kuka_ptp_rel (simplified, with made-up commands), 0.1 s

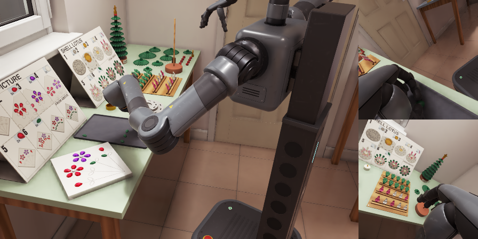R joints 69 131 -55 130 -71 56 -155, 418 -299 1096, 0 1 -100, 100 0 0, 96, tips 17 -13 122, 29 106 123, 6 107 125, -18 107 121. L joints 20 55 -30 110 93 -79 -56, 442 184 771, -14 0 -99, 9 100 -2, 0, tips 17 -34 107, 25 -56 109, 6 -44 70, -13 -40 63. Torso joints 601. Camera -252 1021 1455, 46 -73 -50, -83 -55 3

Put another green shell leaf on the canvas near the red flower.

L: PTP_REL {A1 0.05, A2 0.11, A3 0.14, A4 0.17, A5 0.13, A6 -0.11, A7 0.16}
L: GRIP(0.3)
